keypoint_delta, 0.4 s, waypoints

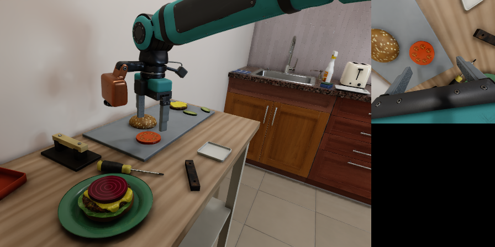R -75 243 582, 0 100 -1, 66 -1 -75, 101. Camera 331, 3 39 92, 100 -9 0

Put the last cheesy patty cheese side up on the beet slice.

R524501621493500496507502510
